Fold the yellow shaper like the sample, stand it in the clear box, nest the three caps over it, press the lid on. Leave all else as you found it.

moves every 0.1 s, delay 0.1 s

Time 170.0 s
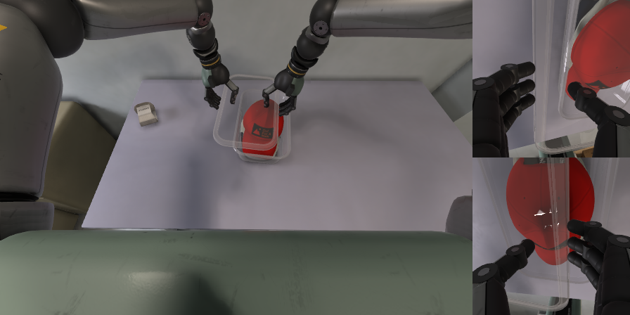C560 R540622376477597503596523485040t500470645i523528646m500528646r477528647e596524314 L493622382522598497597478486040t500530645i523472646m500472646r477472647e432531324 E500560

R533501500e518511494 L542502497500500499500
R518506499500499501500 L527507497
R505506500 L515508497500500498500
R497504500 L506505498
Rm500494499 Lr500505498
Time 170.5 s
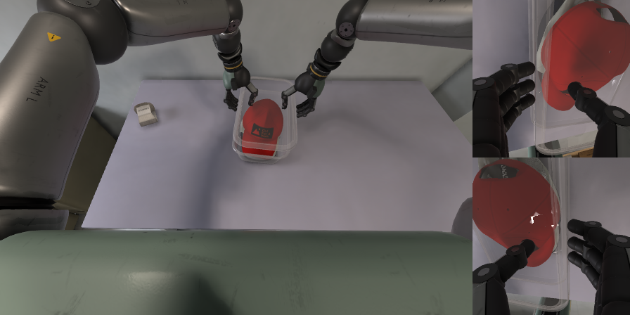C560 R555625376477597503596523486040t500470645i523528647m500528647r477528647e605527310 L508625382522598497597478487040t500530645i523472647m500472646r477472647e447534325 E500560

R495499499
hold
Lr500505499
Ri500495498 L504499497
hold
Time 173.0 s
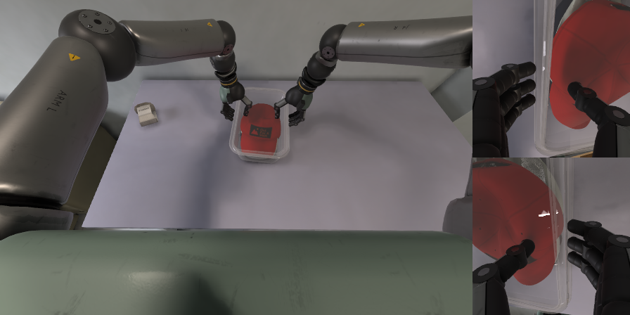C560 R551639377478598503597522486040t500470645i523528646m500528646r477528646e601535315 L504640384522598497597478487040t500530645i523473646m500473647r477473647e446543327 E500560

Lr500504499
R493502499r500496500 L504497498m500504499
R494495499m500496500 L504491498
R496492498501499503500 L506486497500500500500
R502492496503499505500 L511486493502500502500i500505499r500504499
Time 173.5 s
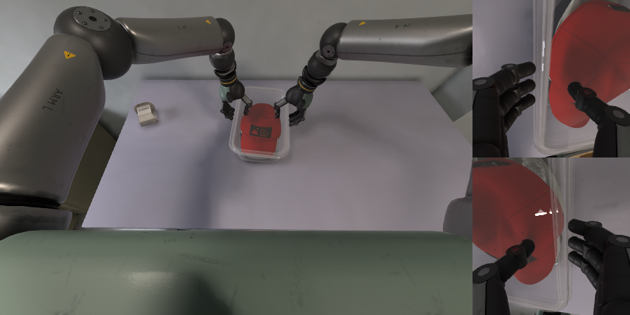C560 R551637376477597503596523486041t500470645i523529647m500529647r477529647e603534314 L504637383522598497597478488040t500530645i523473646m500472647r477472646e445541326 E500560

R504496494503499505500 L513490491503500503500
R501503495 L510499492
R497506500i500495499m500494499 L505505497i500505499
R494503504 L502504502m500505498
R493499504m500494498r500494498 L501501503
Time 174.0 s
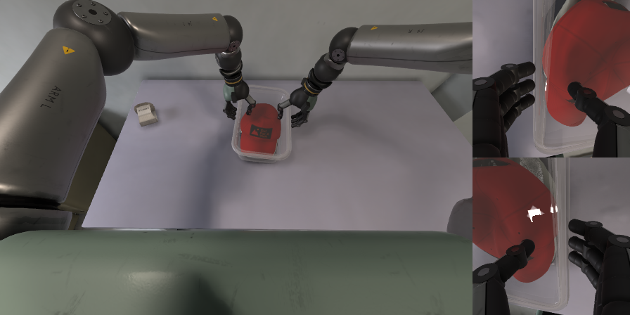C560 R553639376474596505596527487041t500470645i523529647m500529647r477529647e606536312 L506637382518598500598482488040t500530645i523472646m500472647r477472646e447540326 E500560

R492498502i500495499 L501499500
R492498500i500494499m500494498r500494498 L500500498499501498500
R492499500500499499500 L500503499499501497500i500505499
R492500500499499498500 L501506499499500497500m500504499
R492501500499500498500m500494499r500494499 L501507498498500496500r500504500
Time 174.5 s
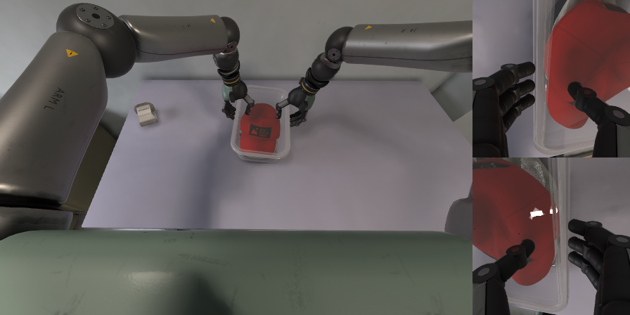C560 R552639377476597504596524487041t500470645i523529647m500529646r477528647e603536314 L505639383520598499597480488040t500530645i523472646m500472646r477472646e446542326 E500560

R493501500499500499500 L502505498i500504499m500504500
R494500499r500493499
L504500497m500505500
Ri500494499m500493499
hold
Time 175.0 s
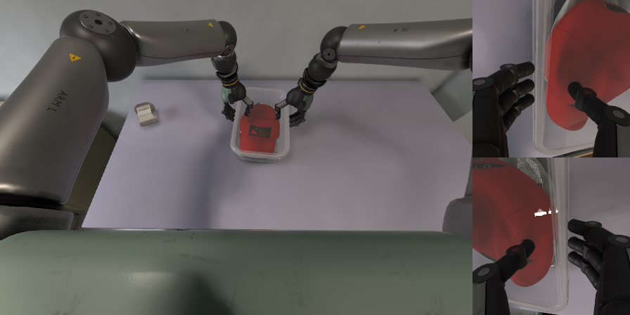C560 R552640377478597503597522487040t500470645i523528647m500528646r477528647e602536315 L505640383522598497597478488041t500530645i523471646m500471647r477471647e446543326 E500560

R495499499
R495502499m500494499 L503502498i500506500m500506499r500506499
R495504499 L503505498
R494505499 L504507497
R494507499i500495499 L504509497r500505499
R494507499m500495499r500495499 Li500504499
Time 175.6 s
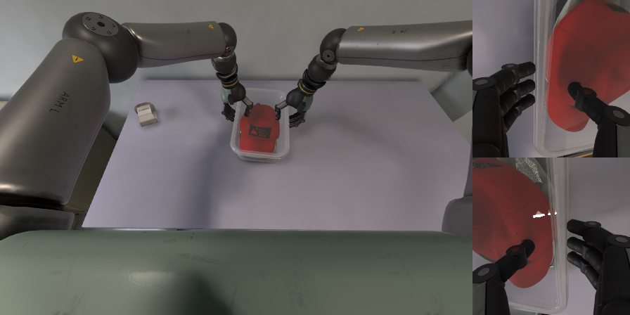C560 R552641378478597503597522487039t500470645i523527646m500527646r477527646e602537315 L505641384522598498597478488040t500530645i523473647m500473646r477472646e447544327 E500560

Ri500496499 Lr500504499
R494501499 L505502497
R494496499m500496499 L505497497m500504500
R494489499m500496500r500496500 L505490497
R494484499m500496500 L504485497i500503500m500504500r500504500
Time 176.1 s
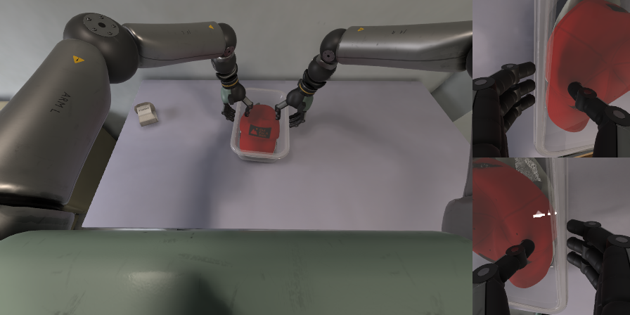C560 R552641377478597503597522487040t500470645i523527646m500527646r477527646e602536314 L505641383522598497597478488040t500530645i523472647m500472647r477472646e446543326 E500560

R494486498i500496499 L504487496
Rm500495499r500495499
Li500505499m500506498
hold
R495497500r500494498 Li500506499r500507499
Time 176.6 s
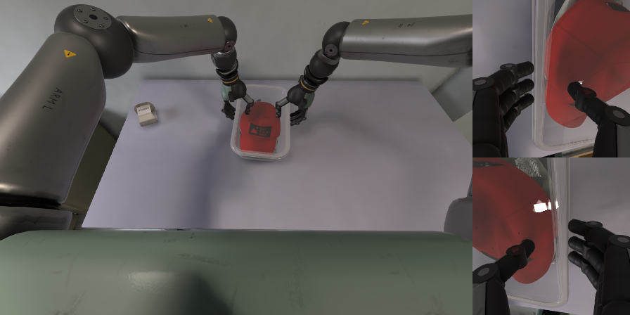C560 R552637377478597503597523487041t500470645i523529646m500529647r477529647e602535314 L505638383522597498597478488042t500530645i523471647m500471647r477471647e446542326 E500560

Li500506498m500507498
Rm500494498
R495498499 L503498497i500506498r500507498
R495502499 L503502497i500506499m500507498
R495506499i500494499r500493498 L503506498
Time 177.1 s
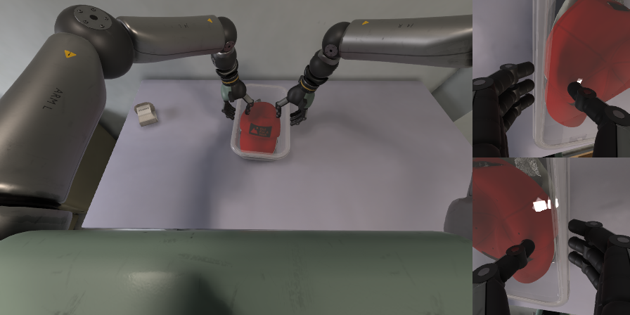C560 R552638377478597503596523487041t500470645i523529646m500529647r477529647e602535314 L505638383522597497597478488041t500530645i523471646m500471647r477471647e446542326 E500560

R494506499i500494499m500493498 L503506498i500506499
R496503499i500494500m500493499 L501504498i500506499
R501499498 L497500498r500506499
R506495498 L493496498
R510490498r500496500 L488491500
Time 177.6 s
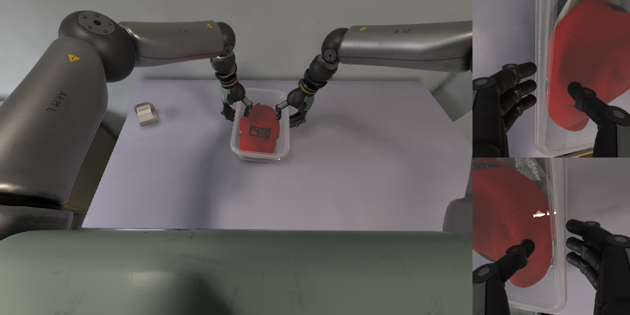C560 R553641377477597503596523487037t500470645i523526647m500525646r477525645e603537314 L504641383522597497597477488037t500530645i523475646m500475646r477475646e445543326 E500560

R515482496i500501500m500501500r500501501 L483482501i500499500m500500501r500500501
R518469495i500504500m500504501r500504502 L480469501i500496501m500496501r500496501
R521458496m500505501r500505501 L477459501m500495501r500495501
R521455495i500503500e510483488 L476455500i500497501m500496501
R520458496e508486489 L478457500i500498500
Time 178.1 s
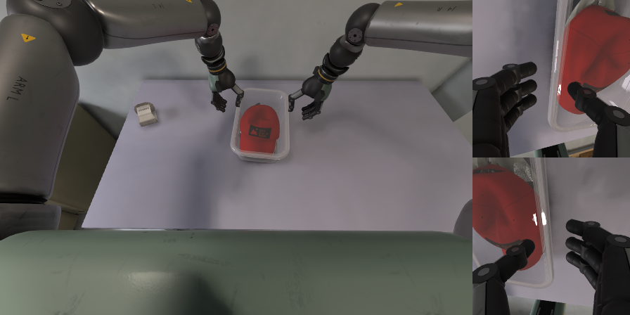C560 R563625375477597503596524487038t500470645i523527647m500526647r477527647e609530308 L494626384523597498597477488038t500530645i523474646m500474646r477474646e437535325 E500560

R516467497 L483466501
R510477498m500501500 L488478501
R504490499 L495490500
R500497499
L499500498
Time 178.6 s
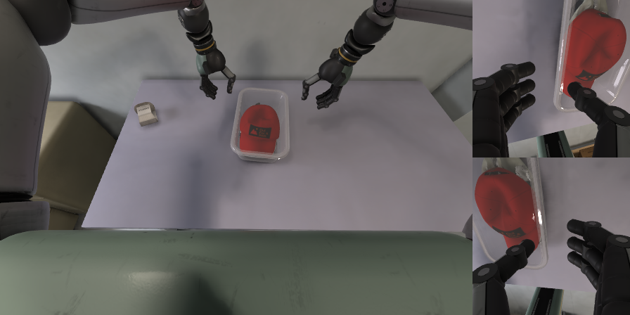C560 R569613375477597503596524487040t500470645i523528647m500528647r477528647e613524303 L488613385523597497597477488040t500530645i523472646m500472647r477473647e432526323 E500560

hold
L499499498
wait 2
R498499499 L498500499
R497499499 L496500499
hold
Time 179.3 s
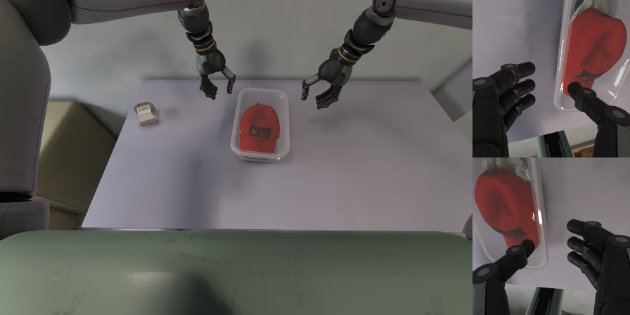C560 R569613375477597503596524487040t500470645i523528647m500528647r477528647e613524304 L488613385523597497597477488040t500530645i523472646m500472647r477473647e432526322 E500560

hold
hold
hold
hold
hold
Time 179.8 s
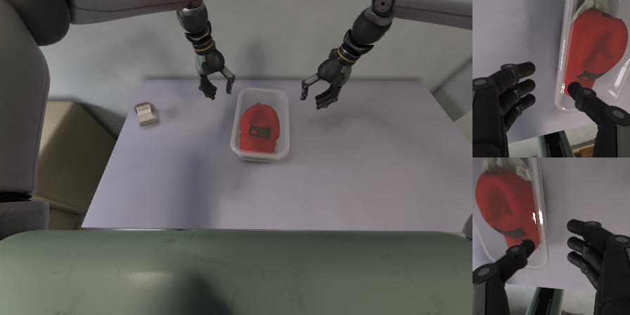C560 R568613375477597503596524487040t500470645i523528647m500528647r477528647e612524304 L487613385523597497597477488040t500530645i523472646m500472647r477473647e432526322 E500560

hold
hold
hold
hold
hold
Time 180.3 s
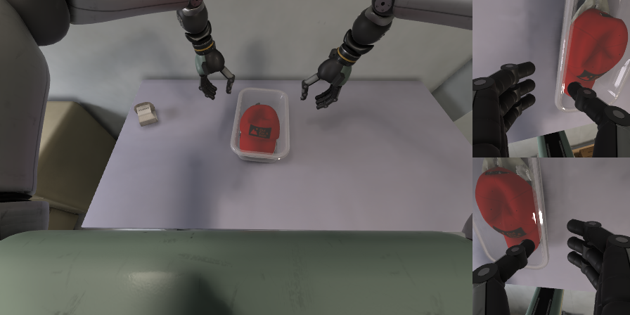C560 R568613375477597503596524487040t500470645i523528647m500528647r477528647e613523304 L487613385523597497597477488040t500530645i523472646m500472647r477473647e432526322 E500560

done
